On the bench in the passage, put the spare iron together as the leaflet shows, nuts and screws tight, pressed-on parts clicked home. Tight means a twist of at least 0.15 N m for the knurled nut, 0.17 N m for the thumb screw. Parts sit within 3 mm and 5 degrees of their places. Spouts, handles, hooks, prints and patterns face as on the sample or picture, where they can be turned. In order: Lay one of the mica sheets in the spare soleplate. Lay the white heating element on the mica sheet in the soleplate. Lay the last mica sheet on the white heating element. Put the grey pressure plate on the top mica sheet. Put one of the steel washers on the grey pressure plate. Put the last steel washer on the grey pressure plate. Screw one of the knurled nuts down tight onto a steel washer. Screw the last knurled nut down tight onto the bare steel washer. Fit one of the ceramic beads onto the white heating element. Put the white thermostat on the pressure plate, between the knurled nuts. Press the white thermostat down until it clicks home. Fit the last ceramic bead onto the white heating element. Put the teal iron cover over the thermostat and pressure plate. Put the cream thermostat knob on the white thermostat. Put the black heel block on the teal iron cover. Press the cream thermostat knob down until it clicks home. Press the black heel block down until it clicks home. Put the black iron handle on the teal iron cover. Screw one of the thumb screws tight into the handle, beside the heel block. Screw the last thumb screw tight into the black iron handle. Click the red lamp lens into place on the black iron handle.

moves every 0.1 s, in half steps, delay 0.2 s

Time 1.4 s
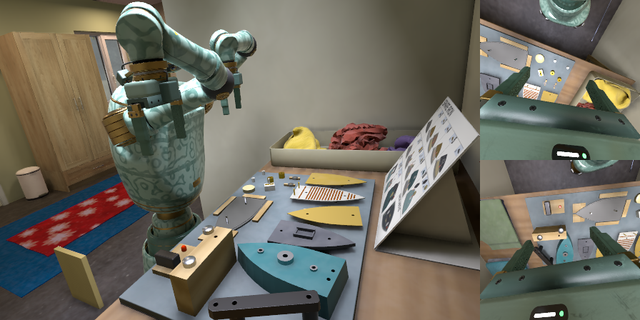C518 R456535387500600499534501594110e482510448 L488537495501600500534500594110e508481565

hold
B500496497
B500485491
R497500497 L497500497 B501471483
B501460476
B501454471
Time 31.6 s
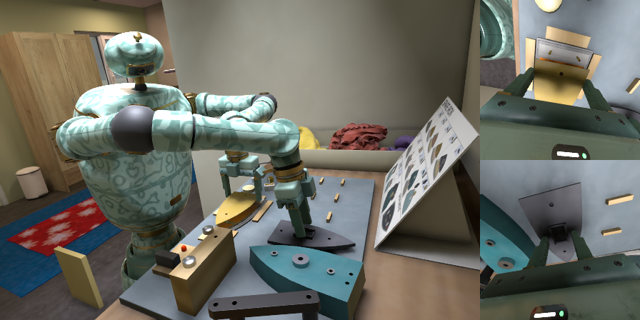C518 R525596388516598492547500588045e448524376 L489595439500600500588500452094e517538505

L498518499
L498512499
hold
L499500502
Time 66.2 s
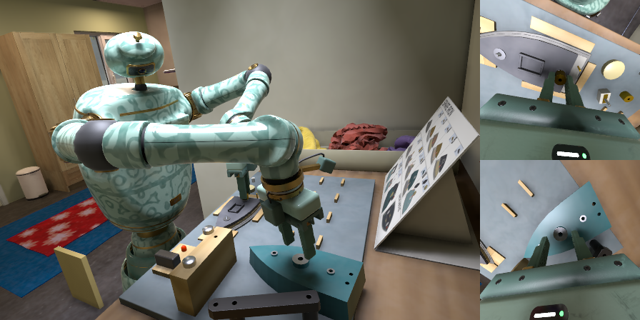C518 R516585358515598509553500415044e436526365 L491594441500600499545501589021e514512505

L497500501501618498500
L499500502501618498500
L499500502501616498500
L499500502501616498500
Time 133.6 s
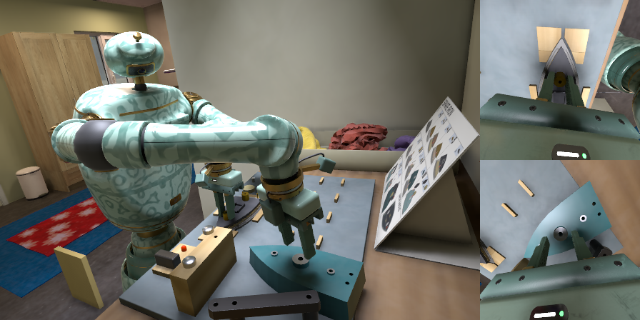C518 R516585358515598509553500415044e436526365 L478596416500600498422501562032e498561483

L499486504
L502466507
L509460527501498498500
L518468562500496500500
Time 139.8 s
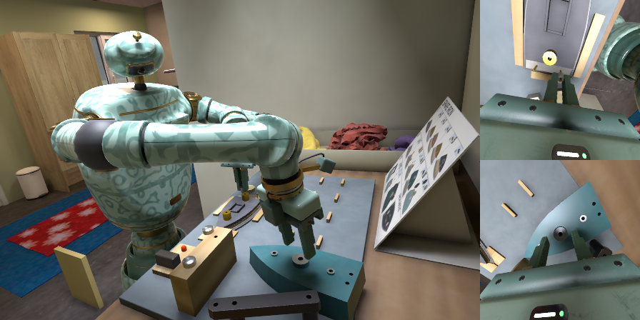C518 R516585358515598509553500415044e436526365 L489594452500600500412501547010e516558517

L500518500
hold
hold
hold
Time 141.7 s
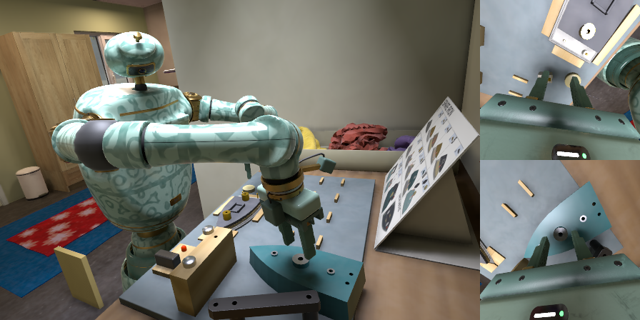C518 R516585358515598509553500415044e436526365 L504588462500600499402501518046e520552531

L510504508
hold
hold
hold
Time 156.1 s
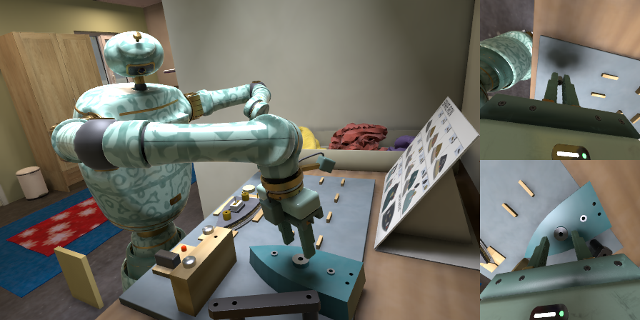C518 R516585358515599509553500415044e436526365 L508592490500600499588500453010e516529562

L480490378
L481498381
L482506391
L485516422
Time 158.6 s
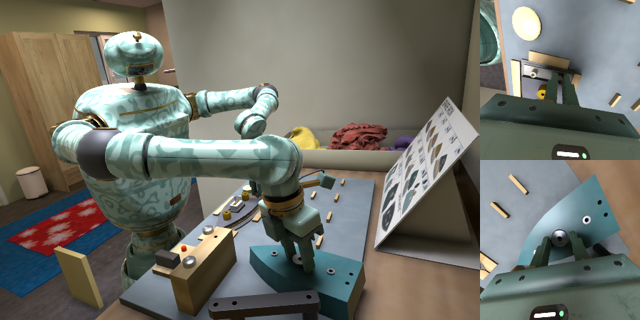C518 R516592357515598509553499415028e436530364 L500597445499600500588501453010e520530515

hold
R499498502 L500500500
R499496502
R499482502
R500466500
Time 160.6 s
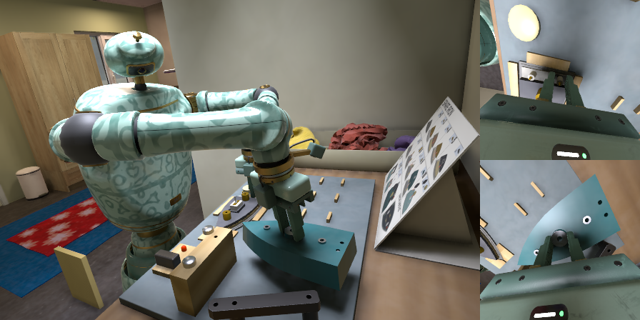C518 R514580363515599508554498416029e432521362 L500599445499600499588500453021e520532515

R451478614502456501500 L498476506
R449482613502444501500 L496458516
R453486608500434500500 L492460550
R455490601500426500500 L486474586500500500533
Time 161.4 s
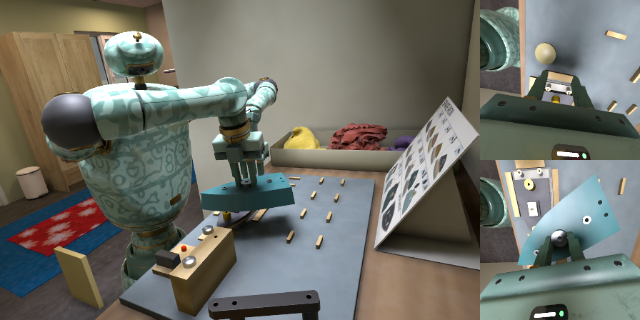C518 R493571410505599516597499476029e430514362 L498591462500600499588500453054e521526530

R474504550499424502500 L496514524
R477506545499428502500
R483512534500442500500
R487520523500456500500 L497498501501500498500
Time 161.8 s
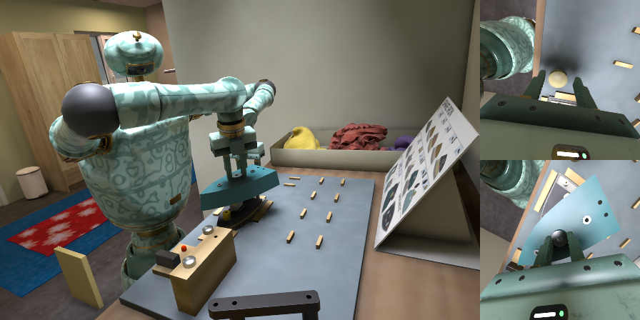C518 R487572423495599515594499535029e435511368 L496595473500600499588500453054e521528541

R492534510502476501500
R497546503
R500546500 L500500500
R500538500
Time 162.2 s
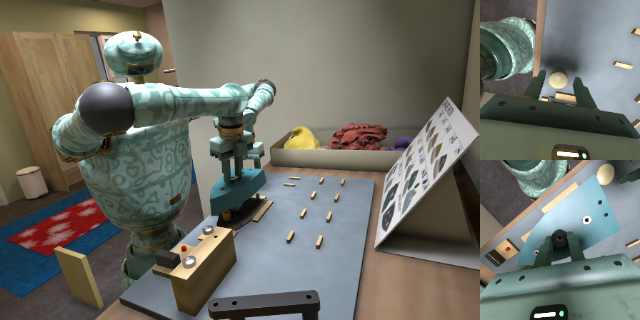C518 R485576428490599512577500564029e440513371 L496595473500600499588499453054e521528540

R499520502
hold
hold
hold
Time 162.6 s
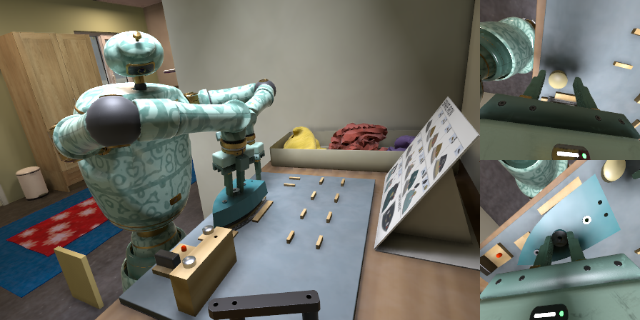C518 R485585428489599513577500564029e441517370 L496595473500600499588500453054e521528540

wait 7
R498502499
R500504500
R500506500
R500510500
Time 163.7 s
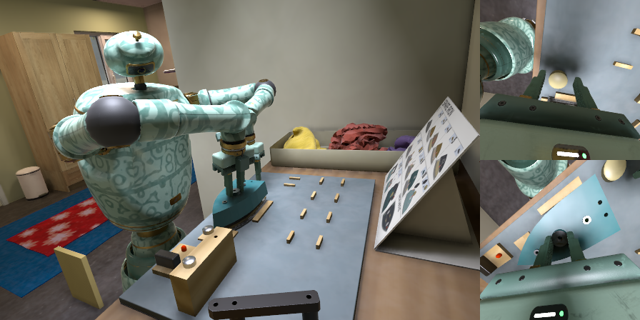C518 R484586428490599513577500564029e441518370 L496595473500600499588499453054e521528540

R497516501
R497520501
R498520499
R500514500
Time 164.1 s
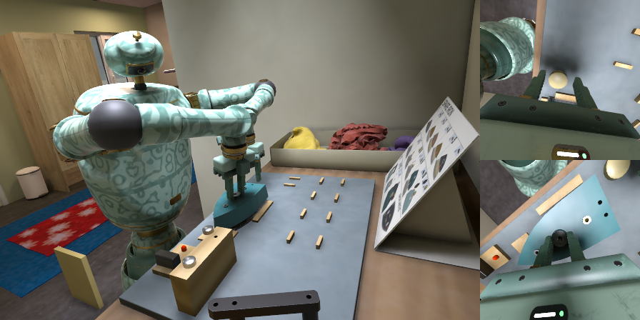C518 R485589428490599513577500564029e441519370 L496595473500600499588499453054e521528540

R497506501
R496506501
R496506501500502500500
R496504501
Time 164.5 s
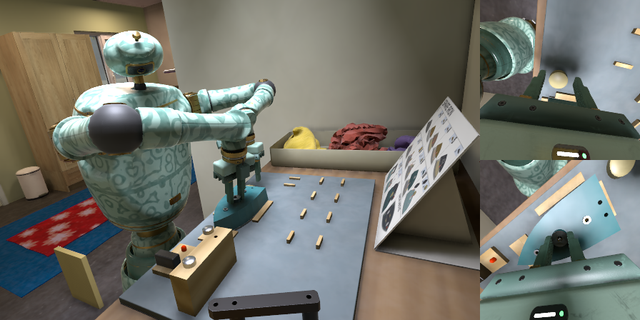C518 R484591428489599513577500564029e441521370 L496595473500600499588499453054e521528540

hold
hold
hold
R497506501498500499511
hold
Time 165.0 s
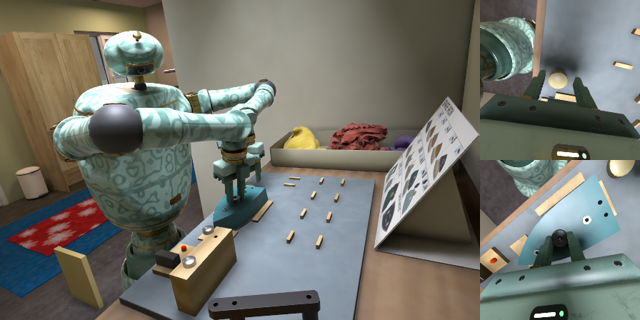C518 R484591428489599514577500563029e441521370 L496595474500600499588500453054e521528540

hold
hold
R498492499 L495500492
R495470496500502500500 L486500474
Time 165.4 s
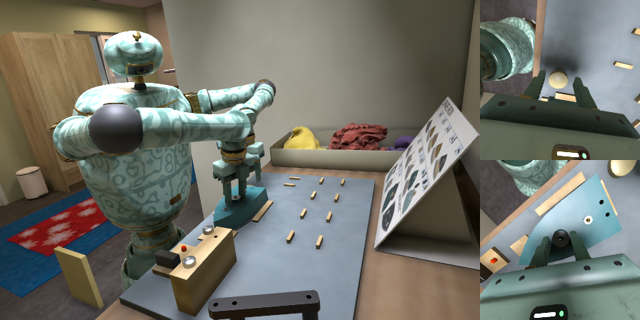C518 R484591428490599513577500563039e441521370 L496595473500600499588499453054e521528540

R483454477498516499500 L483498471
R459454449494536500500
R442466426489550500528
R433480414489556502500
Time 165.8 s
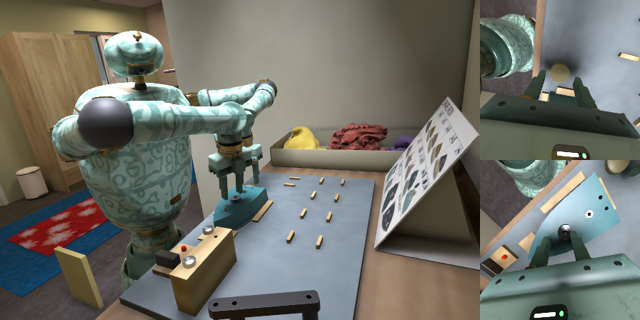C518 R481585424491599512583500556040e438518368 L493595469500600500588500453054e521528535

R429494409489560502500
R429504409489562500500
R429510409490562498500
R429514409490562498500
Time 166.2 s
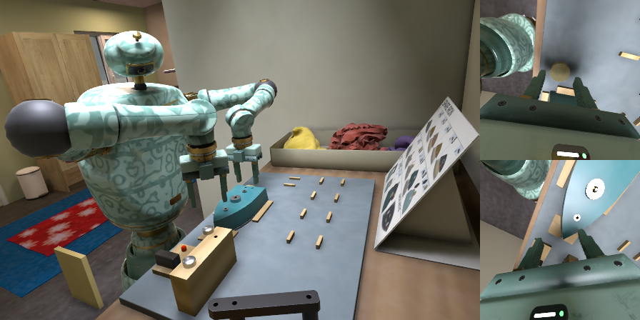C518 R467581406495600508599504516068e419515356 L493595469500600499588500453054e521528535

R432520412490560498500
R436526418492556497500
R447528434494546498500
R465528456494530500500
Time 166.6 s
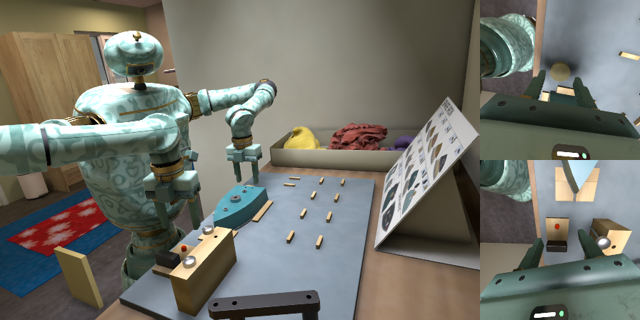C518 R452585386500600503596501471068e394519348 L493595469500600499588500453054e521528535

R481520476496516501500
R493510491 L500500500
hold
hold
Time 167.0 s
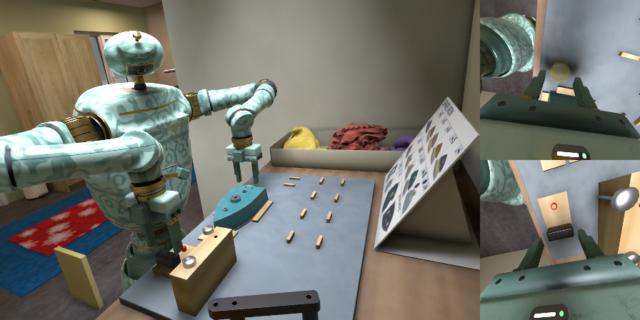C518 R446590378501600500588499452068e381525348 L493595469500600499588500453054e521528535

hold
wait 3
L499516502
L499534502499500502500
L500536500
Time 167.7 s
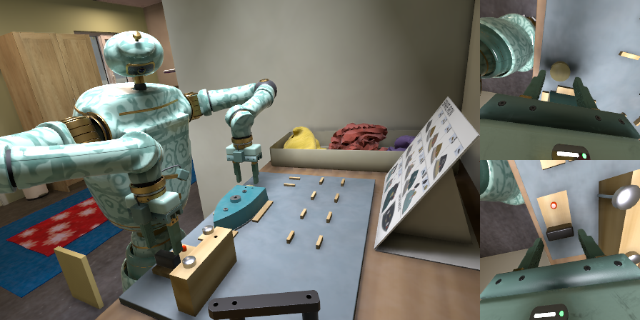C518 R446590378501600500588499453068e380525348 L493595469500600499588500453054e521528535

L500526500
L500512500
hold
hold
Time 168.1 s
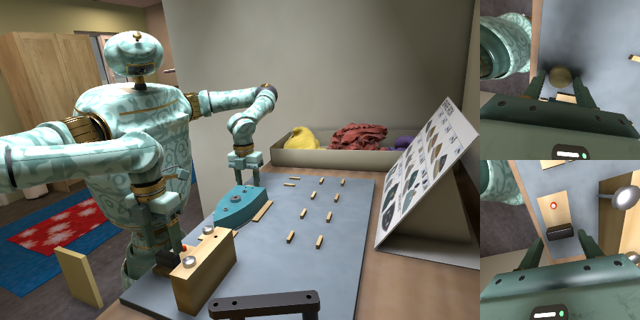C518 R446590378501600500588499453068e380525348 L493602469499600499588500453054e522533535

L499500502500500500479
hold
hold
hold
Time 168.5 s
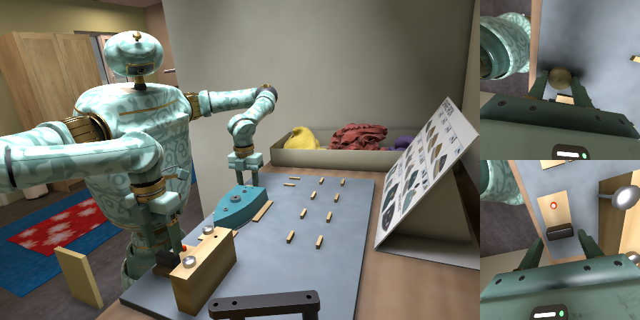C518 R446590378501600500588499453068e380525348 L493603469499600499588500453042e522533535

L500496500
L500476500
L499452497
L494434481
L489428460
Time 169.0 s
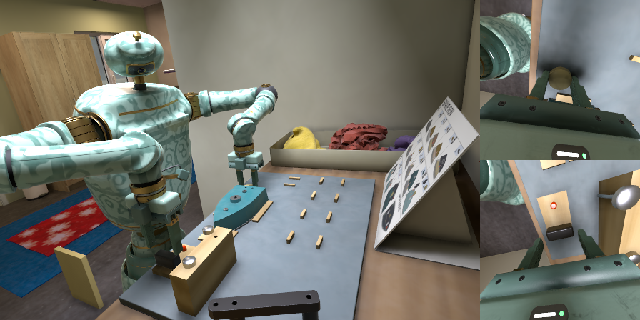C518 R446590378501600500588499453068e380525348 L494601469499600499588500453042e522532535

L482438432
L477454409
L476468396
L475478393
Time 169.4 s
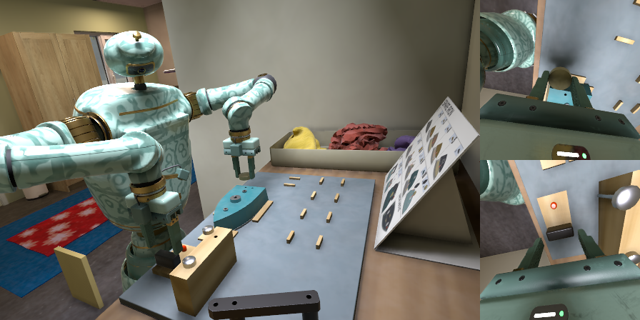C518 R446590378501600500588499453068e380525348 L491587460499600500588500453042e521521526

L475490399
L477500409
L485512435
L491520465
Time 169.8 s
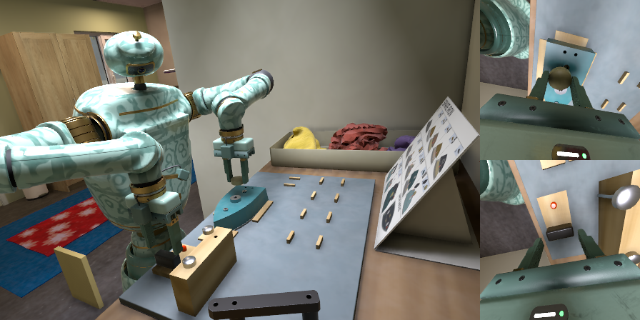C518 R446590378501600500588499453068e381525348 L486582438499600500588501453042e515518504

L496516488
hold
hold
hold
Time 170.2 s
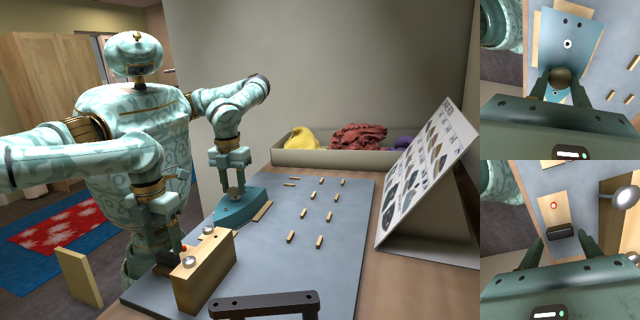C518 R446590378501600500588499453068e380525348 L484584428499600500588501453042e511520495

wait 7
R500518500 L502502501
R500538500500498500500 L502504501501500498500
R498540499 L499508502
R498530499e503504499 L497510501
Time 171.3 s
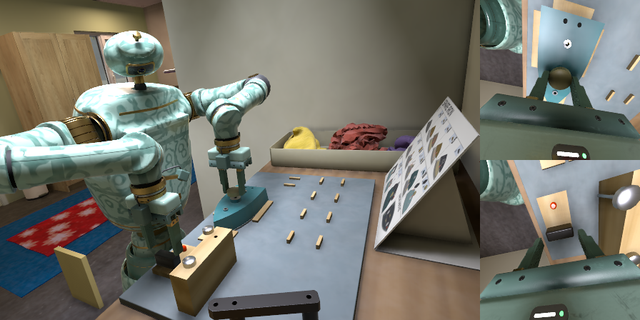C518 R446592378501600500588499453068e381525348 L484585428499600499588500453042e511521495

R499514502e504498499 L497510501e504514501
R499502502 L499508502
R500500500
L500502500
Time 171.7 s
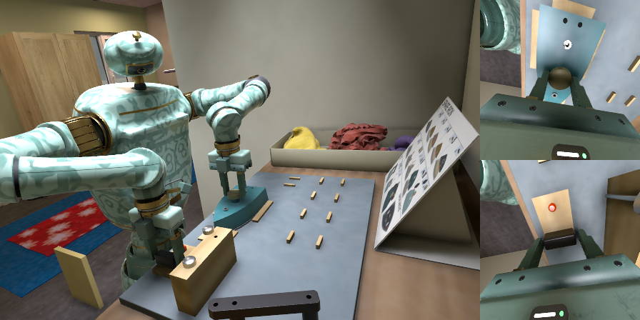C518 R445599378501600500588499453068e382527347 L484587428500600500588500453042e511522495

R499500502500500500480
hold
R500498500
hold
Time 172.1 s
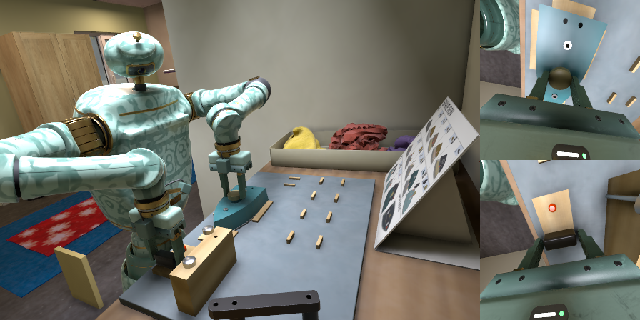C518 R446599378501600500588499453062e382527347 L484587429500600500588500453042e512523495

R498496499
R500482500
R499468502
R499466502
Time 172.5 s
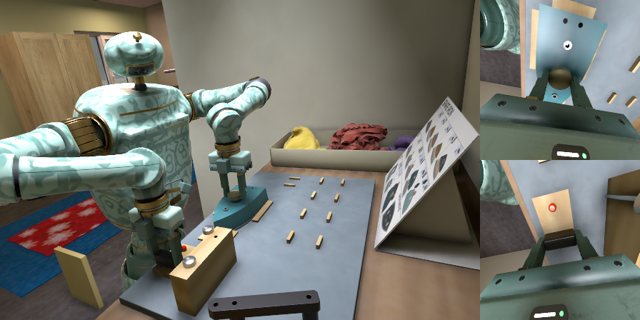C518 R445598378501600500588499453056e382527347 L484587428500600500588500453042e512523495

R500470500
R500482500
hold
hold
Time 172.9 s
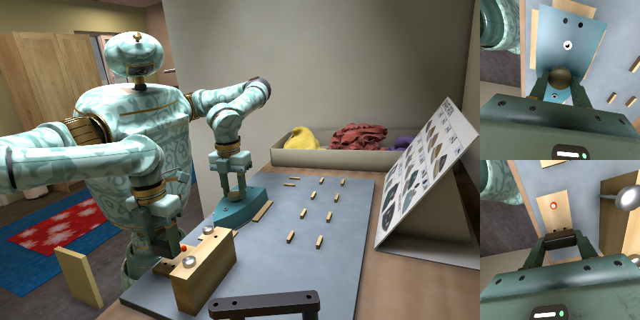C518 R446591378501600500588499453056e381525348 L484587428500600500588500453042e512523495

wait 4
L500502500500500500510
L500502500500500500509
hold
L499498502
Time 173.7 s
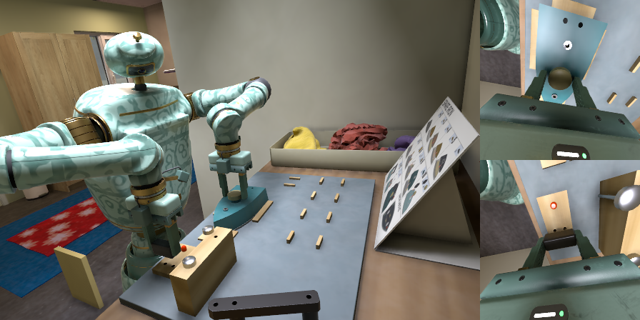C518 R446591378501600500588499453056e381525348 L484588428500600500588500453052e512523495

L499490502
L498474499
L498472499
hold
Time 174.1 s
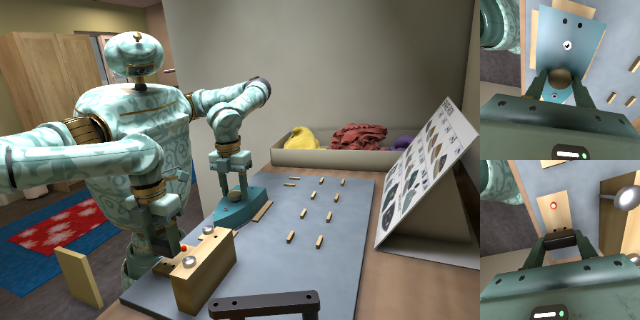C518 R446591378501600500588499453056e381525348 L484586429500600500588500453051e512523495

L500496500
L500498500500500500460
L499498502500500500460
L499500502500500500461
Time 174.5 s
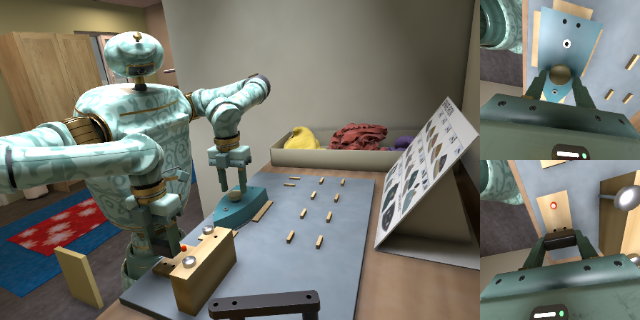C518 R446591378501600500588499453056e381525348 L484584428500600500588500453051e511520495

hold
hold
hold
hold
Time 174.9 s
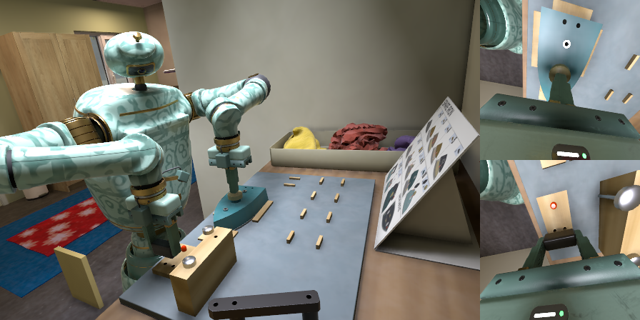C518 R446591378501600500588499453056e381525348 L484584428500600500588500453000e511520495

L497506501
L497514501
L500518500
R500498500 L500524500
L500532500
L500540500
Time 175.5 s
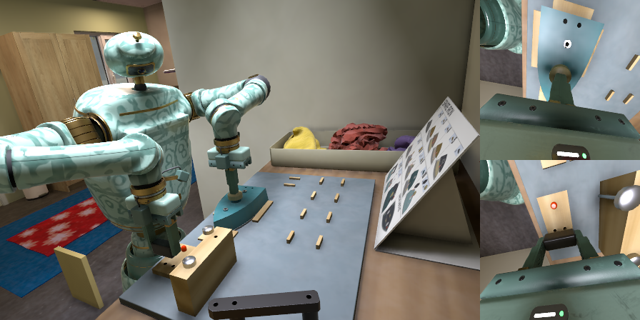C518 R445591378501600500588499453056e381525348 L484585428500600499588500453000e511521495

hold
L502540501
hold
hold
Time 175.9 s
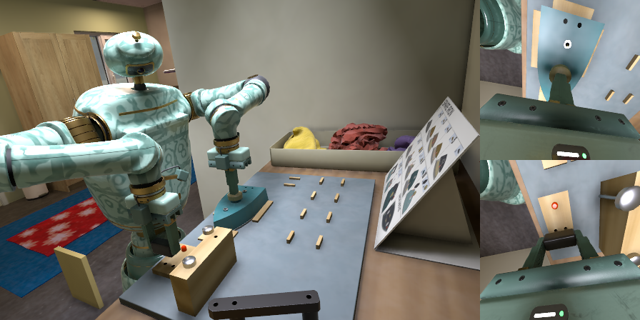C518 R445591378501600500588499453056e381524348 L484585428500600499588499453000e511521495

hold
R512482513 L500516500
R526466533 L503492503
R544460560 L510466519
R557460584 L520444539
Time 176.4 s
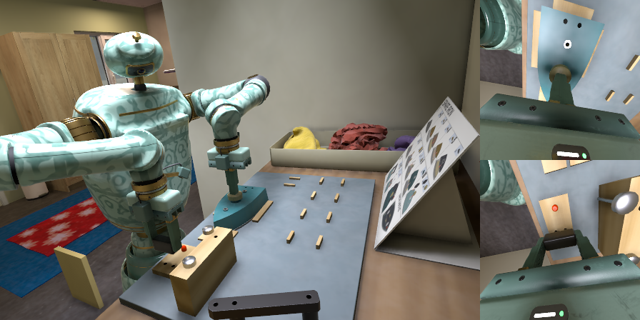C518 R447589380501600500588499453056e382524348 L484585428500600500588500453000e511521495

R565466598e618464521 L534448570
R570474602e627466537 L549460594500500500540
R572480602 L556470605500500500540
R571484604 L557476608500500500540
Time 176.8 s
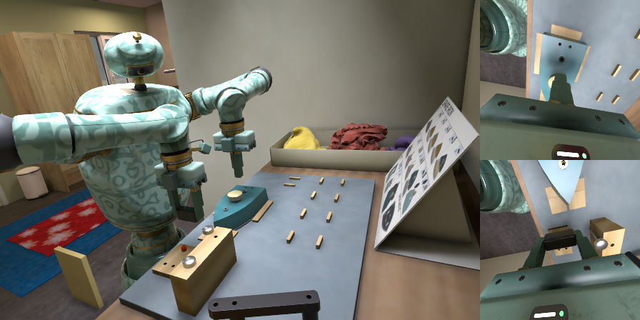C518 R460581398500600499588499453056e403517350 L490575440500600499588500453001e515515505

R571488604501500498500 L556484609502500501520
R571492604 L556488609
R573498605 L558492610
R572504602 L556494609
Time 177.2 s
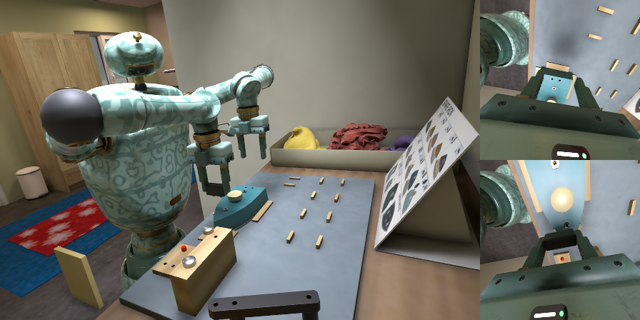C518 R475578420500600499588500453056e429512362 L502570463500600499588499453060e519513531

R567516598 L556500605
R560528587 L550506597
R541538557 L538514573
R520538526 L524516547
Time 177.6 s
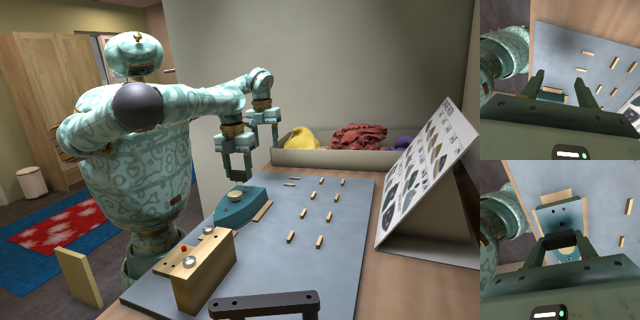C518 R489579440500600499588500453056e449513381 L513569483500600499588499453060e516517556

R506524506 L512510521
hold
R500502500
hold
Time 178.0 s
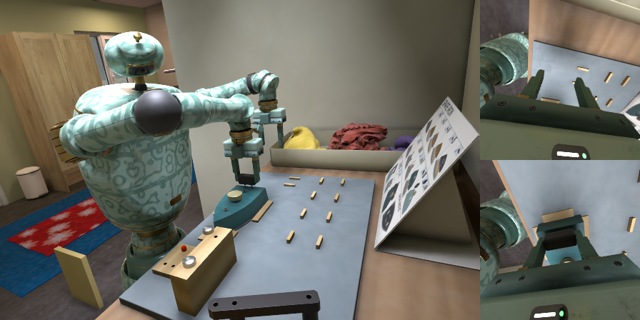C518 R494586448501600500588499453056e455518389 L519572494500600499588499453060e513521567

hold
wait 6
R500500500
R500504500
R500508500
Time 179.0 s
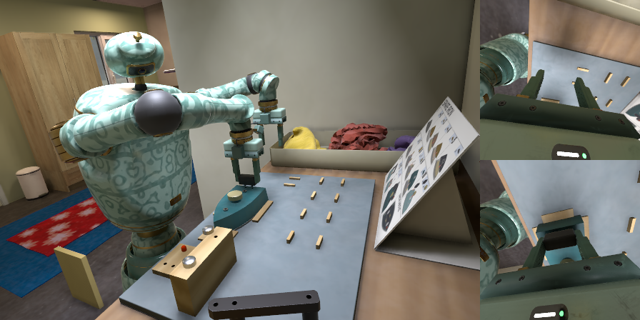C518 R494586448501600499588499453056e455518389 L519572494500600499588500453060e513521567

R500510500
R500510500
R497510501
R497506501
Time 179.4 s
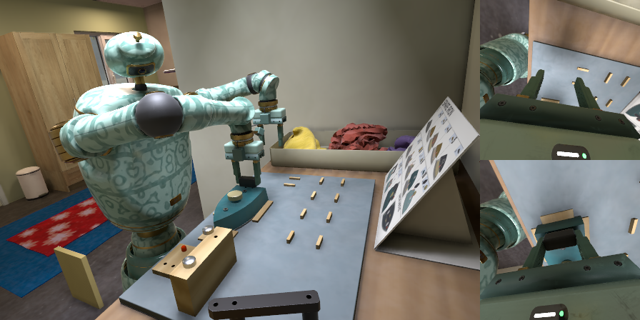C518 R495588448501600499588499453056e455519389 L519572494500600499588500453060e513521567

hold
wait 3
R498502499499500502510
R498502499499500502508
hold
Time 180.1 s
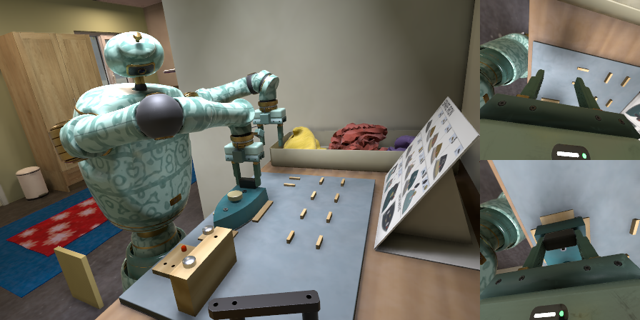C518 R495589448501600499588499453056e455520389 L519572494500600499588500453060e513521567

hold
R499490502
R499478502
R500470500
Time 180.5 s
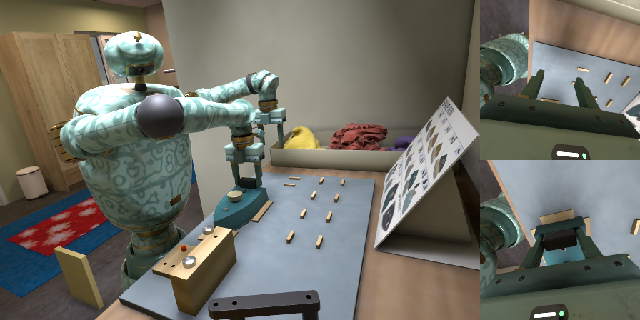C518 R495589448500600499588500453064e456520389 L519572494500600499588500453060e513521567

R498470499501500498500
R498478499
hold
hold
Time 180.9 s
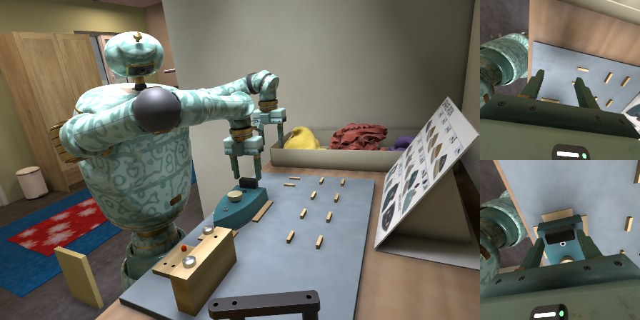C518 R495584448501600500588499453064e455517389 L519572494500600499588500453060e513521567

R500500500500500500460
R500500500500500500460
R498498499500500500460
R497498501500500500476
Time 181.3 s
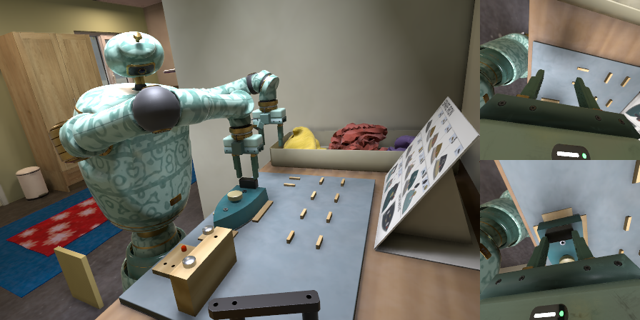C518 R495583448501600500588499453030e455516389 L519572494500600499588500453060e513521567

hold
R500500500
hold
R500508500
R498514499
